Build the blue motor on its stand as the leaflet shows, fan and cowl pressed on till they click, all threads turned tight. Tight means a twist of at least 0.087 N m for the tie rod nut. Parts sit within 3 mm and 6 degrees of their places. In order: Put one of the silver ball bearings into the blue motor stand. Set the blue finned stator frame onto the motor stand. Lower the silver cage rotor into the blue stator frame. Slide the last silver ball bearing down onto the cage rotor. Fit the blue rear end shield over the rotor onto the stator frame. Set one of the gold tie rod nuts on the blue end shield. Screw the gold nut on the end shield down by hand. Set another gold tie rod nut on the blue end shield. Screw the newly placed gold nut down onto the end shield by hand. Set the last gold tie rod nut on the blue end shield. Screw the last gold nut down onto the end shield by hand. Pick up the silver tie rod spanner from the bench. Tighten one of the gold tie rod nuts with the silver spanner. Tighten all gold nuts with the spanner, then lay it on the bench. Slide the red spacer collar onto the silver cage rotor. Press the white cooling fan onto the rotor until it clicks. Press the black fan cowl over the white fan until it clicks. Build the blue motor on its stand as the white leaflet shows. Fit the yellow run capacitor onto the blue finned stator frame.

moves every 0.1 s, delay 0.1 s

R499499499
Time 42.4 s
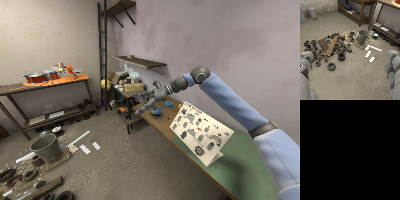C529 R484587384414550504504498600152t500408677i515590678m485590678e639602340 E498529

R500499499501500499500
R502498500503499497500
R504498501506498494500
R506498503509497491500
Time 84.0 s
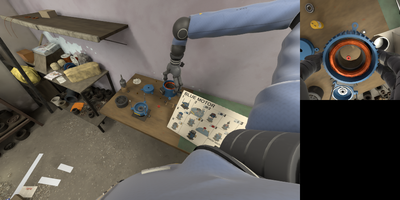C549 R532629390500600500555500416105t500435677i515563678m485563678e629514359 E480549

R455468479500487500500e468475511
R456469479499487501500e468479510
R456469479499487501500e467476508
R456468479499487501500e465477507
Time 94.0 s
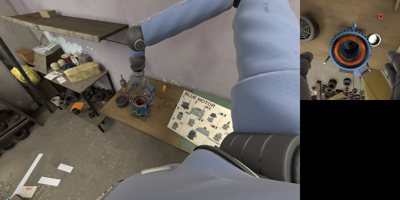C549 R482634366498600498594502466152t500408676i515590678m485591678e583507378 E480549

Rt500501500i500498500m500499500
R498494500501500501500t500511500i500490500m500489500
R497486502t500513500i500487500m500488500
R491481511501499501500t500511500i500488500m500489500
R483480524502499502500t500508500i500488500m500489500e498491497
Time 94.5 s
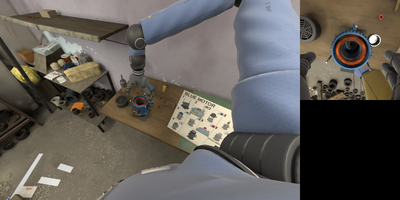C549 R481630368496600499594503466137t500419677i515579678m485579678e584505377 E480549

R476485535502500503500t500506500i500488500m500488500e493495500
R471490541502500503500t500506500i500488500m500489500e488501504
R469494543502500503500t500506500i500488500m500489500e484505506
R469495544503500503500t500507500i500488500m500488500e483505506
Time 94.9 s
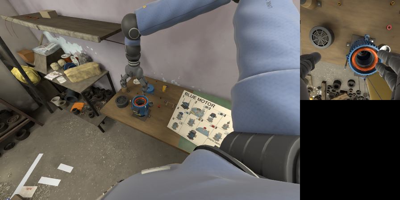C549 R470625384492600501594507467115t500428677i515564678m485566678e578504378 E480549

R470495544503500504500t500508500i500488500m500488500e481505505
R470494543503500504500t500509500i500488500m500488500
R469494543503500504500t500509500i500488500m500488500
R469495544504500503500t500509500i500488500m500488500
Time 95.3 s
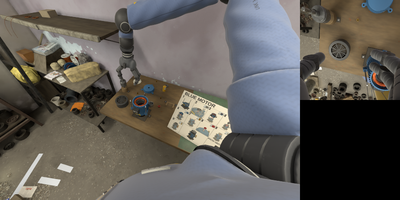C549 R457623404488599503594513468091t500437677i515550678m485552678e568505380 E480549

R469496544504499503500t500509500i500488500m500488500
R469496544503499504500t500510500i500488500m500488500e473507505
R471499540503500504500t500511500i500488500m500488500
R475503535503500504500t500512500i500494500m500488500
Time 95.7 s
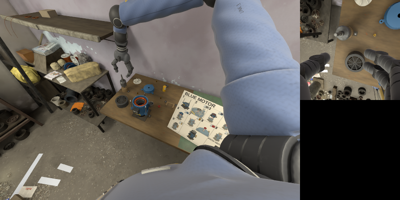C549 R444622424483598506593518469065t500449677i515535678m485537678e556507382 E480549

R482509524503500503500t500512500i500495500m500495500
R491513512t500512500i500496500m500496500
R497510503502500501500t500513500
Rt500505499i500495499m500494499
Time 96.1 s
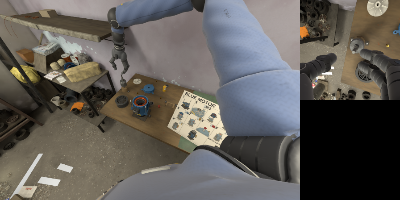C549 R438626433480598509593521470042t500464677i515528678m485529678e552512384 E480549

Rt500518494i500485496m500484496
R499499498t500506498i500496499m500496499
Rt500500501i500504501m500505501
hold
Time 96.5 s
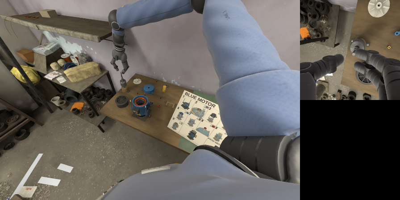C549 R438627434480597510593522470021t500477674i515520676m485520676e552512384 E480549

R499501499
R498507499498500496500
R497515499496501492500
R495524499496501491500
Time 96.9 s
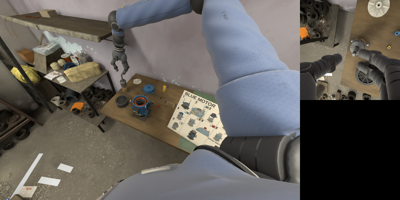C549 R437629434483598507593518469033t500472676i515527678m485527678e545513384 E480549

R496530499497500492500
R499531499498500495500
R500528498
R500520499e491513503
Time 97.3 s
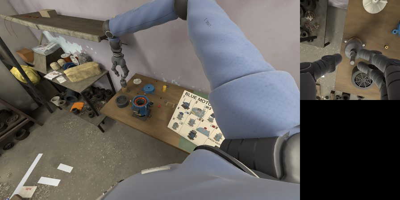C549 R437643434493600503594508468033t500472676i515527678m485527678e537520386 E480549

R499513498
R499505498501500499500
R499501498
R499500499500500500500
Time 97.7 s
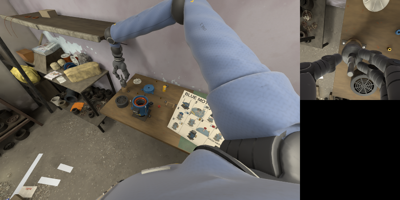C549 R437648434494600503595507468032t500472676i515527678m485527678e535522386 E480549

hold
Rt500504500i500496500m500496500
R499499499
Rt500504500i500496500
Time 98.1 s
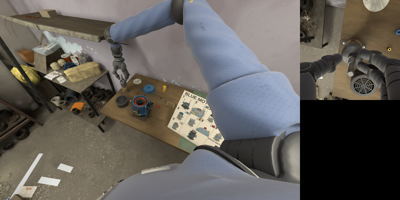C549 R437648434493600503595507468029t500474676i515525678m485525678e535522386 E480549

Rt500504500i500496500m500496500
Rt500504500i500496500
Rt500504500i500496500m500497500
Rt500504500i500496500m500496500
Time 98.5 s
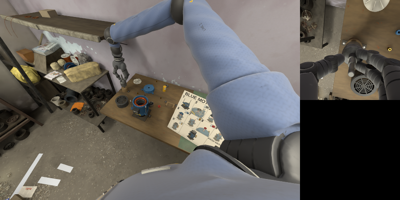C549 R437648434493600503595507468020t500479676i515520678m485521677e535522386 E480549

Rt500504501i500496501m500497501
Rt500504500i500496500m500497500
Rt500505500i500501500m500496500
Rt500505500m500495500
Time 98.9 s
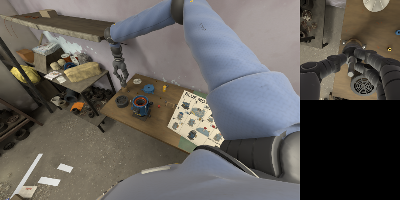C549 R437648434493600503595507468012t500483677i515517678m485518678e535522386 E480549

Rt500501500
Rt500509496i500491497m500494498
Rt500524487i500477491m500482492
Rt500529483i500474489m500478489
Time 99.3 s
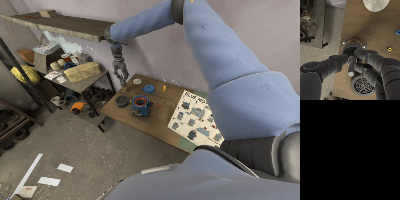C549 R437648434493600503595507468007t500486676i515516677m485515678e535522386 E480549

Ri500478490
Rt500529484i500477490m500480491
Rt500529483i500476489
Rt500530483i500475489m500480491
Rt500531482m500479490
Rt500531481i500474488
Rt500532481i500473488m500478489
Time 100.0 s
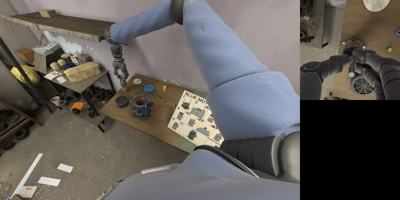C549 R437648434494600503595507468003t500488675i515515677m485512676e535522386 E480549

R500497499t500533480i500473487
Ri500472487m500477489
R500496499t500534479i500471486m500476488
Rt500535478
Rt500536476i500469484m500474486
Rt500538475i500468484m500473486
R499495498
R499487498
R499477498
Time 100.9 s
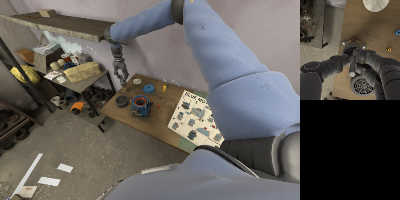C549 R437648434494600503595507468002t500489675i515515677m485511676e535521385 E480549

R499466498
R500457497t500537475i500467483
R501452496
R504452491500499500500
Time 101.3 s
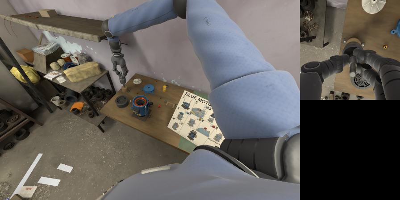C549 R437634433493600503595507468002t500489675i515515677m485511676e538512383 E480549

R513460478500498500500
R522468466500498500500e529480494
R528473459e533482494
R527474457499498499500e533485494
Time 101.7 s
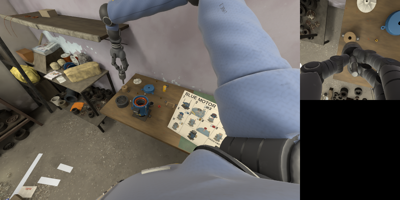C549 R444619423493600504595508471002t500489675i515516677m485511676e552502380 E480549

R526476457499498499500e532486493
R525478457499498499500e531486492
R526477457e532487491
R526476457499498500500e532488490
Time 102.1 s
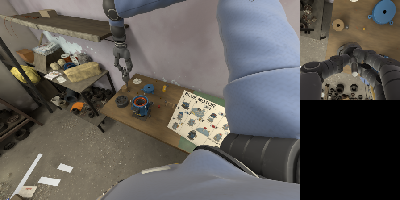C549 R456611404493600503596508473002t500489675i515516677m485511676e566496376 E480549

R527477457e531488489
R527477456499498499500t500536476i500466482e530488488
R526476457e529489488
R526477457499498499500e529490487
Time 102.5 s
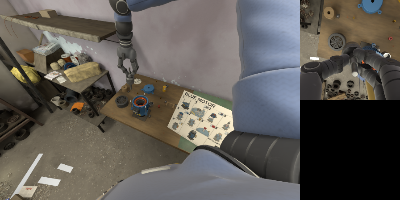C549 R467602386493600503597508476002t500489675i515515677m485511676e580490371 E480549

R526478456e529491486
R525484458499498499500e527494488
R518502469e517503496
R510521482499499499500e507513505
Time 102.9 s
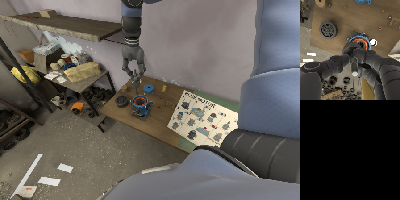C549 R478596369492600504597508478002t500489675i515515677m485511676e591488366 E480549

R503531493e500519511
R499529497e498518511
R499521498e499514508
R500512497e501509505
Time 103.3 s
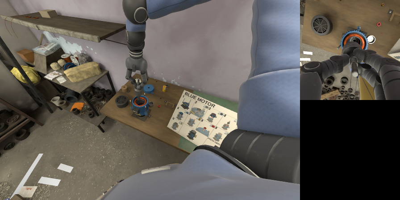C549 R480610366493600502597507479002t500489675i515515677m485511676e589494370 E480549

R500502497e502505502
Re503502500
hold
hold
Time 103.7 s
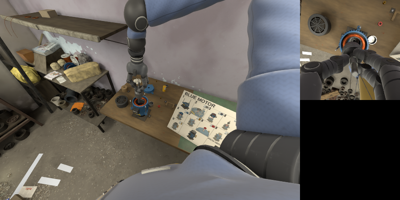C549 R480613366493600502597507479002t500489675i515515677m485511676e589495371 E480549

hold
hold
R499496498
hold
hold
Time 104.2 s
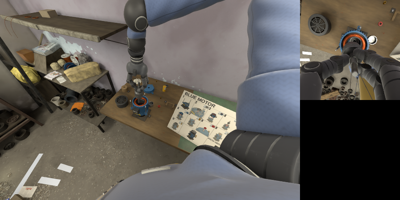C549 R480613366493600502597507479002t500489675i515515677m485511676e589496371 E480549

R499497498
R499502498500500499500i500465481m500474486
R499508498500500497500
R499515499500500495500e483505508
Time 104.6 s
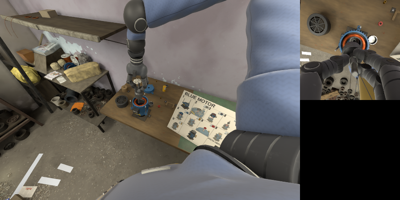C549 R480616366495600502598505479002t500489675i515515677m485511676e586497373 E480549

R498519499500500495500e480507509
R499520499500500496500e485510508
R500518498e492513507
R500513497e496510505
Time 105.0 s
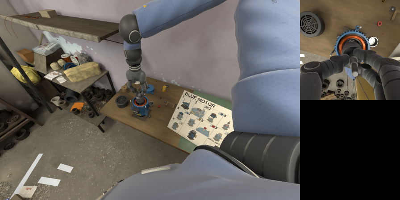C549 R480627366501600502598500479002t500489675i515515677m485511676e579501376 E480549

R500508498e498507503
Re499504502
R499497498
hold
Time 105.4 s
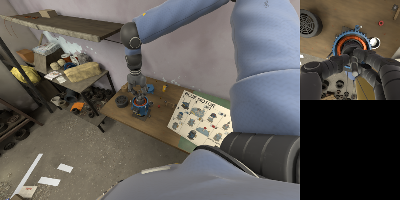C549 R480630366501600502598500479002t500489675i515515677m485511676e578503377 E480549

hold
hold
R499496499500500499500
R499497499
R499499499
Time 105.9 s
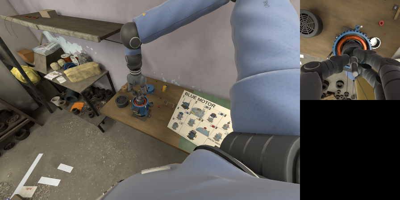C549 R480630366501600502598499479002t500489675i515515677m485511676e578503378 E480549

R499500498
R499501498
R500501498
R500501498
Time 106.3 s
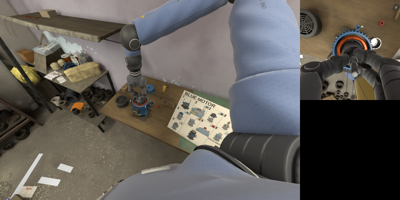C549 R480632366501600502598499479002t500489675i515515677m485511676e577504378 E480549

R499501498
R499501498
R499501499
R499501499e500503501
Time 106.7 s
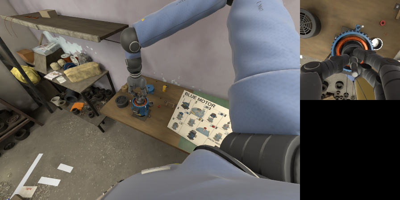C549 R480635366501600502598499479002t500489675i515515677m485511676e576506379 E480549

R499501498e500503501
R499500498e501504501
R500501498e502504501
R500501499e502504501
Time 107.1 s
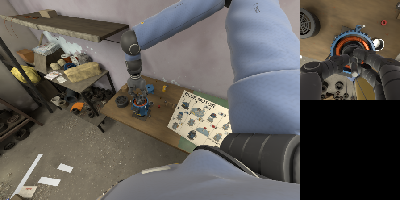C549 R480637366501600502598499479002t500489675i515515677m485511676e576507380 E480549

R499501499t500535477i500464480e501505501
R499501498e501505501
R499501498e501505501
R499501498e502504501
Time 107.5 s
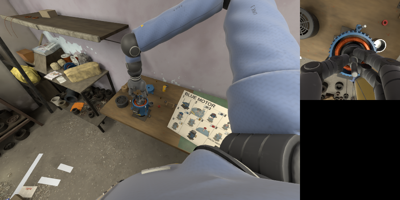C549 R480640366501600502598499479002t500489675i515515677m485511676e575509381 E480549

R499501498e502504501
R499500499e502504501
R499501499e502505501
R499501498e502505501
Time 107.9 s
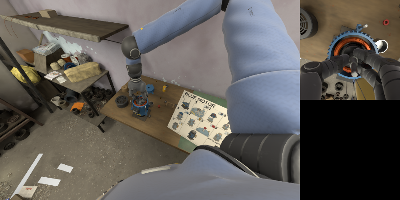C549 R480642366501600502598499479002t500489675i515515677m485511676e574510381 E480549

R499495498
hold
R499496499
hold
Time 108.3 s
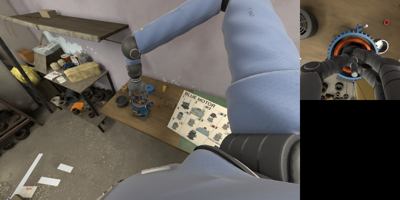C549 R480642366501600502598499479002t500489675i515515677m485511676e574510381 E480549

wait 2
R499499498t500531482i500469484m500478489
Rt500514493i500486494m500490496
Rt500499500i500500501m500501500
Rt500498500i500502500m500502500
Rt500498500i500503500m500503500
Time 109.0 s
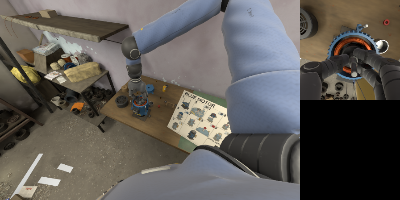C549 R480642366501600502598499479005t500487675i515517678m485512677e574510382 E480549

Rt500497500i500503499m500504500
Rt500487501i500509500m500513501
Ri500510500m500515501
Ri500509500m500512501
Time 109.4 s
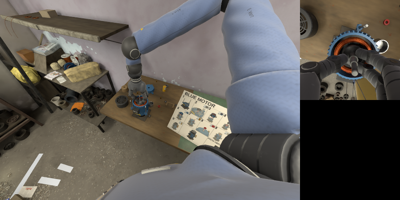C549 R480642366501600502598499479021t500479676i515524678m485520677e574510382 E480549

Rt500494501i500504500m500504501
Rt500493501i500498500
R499494499t500493501m500498500
R499487499t500492502i500497500
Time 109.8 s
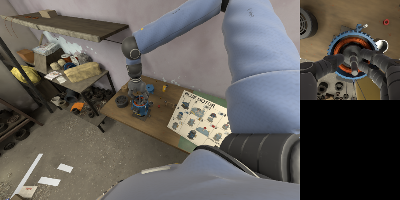C549 R480642366501600502598499479030t500475675i515529678m485528678e575510381 E480549

R499479499t500494502m500499500
R500472499t500500501
R500470498t500503499e507482491
R499471498t500503499
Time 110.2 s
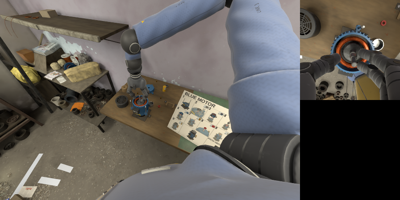C549 R480633366501600502598499479035t500470677i515527678m485527678e578503378 E480549

R499476498
R499484499
R499492499
R499496499
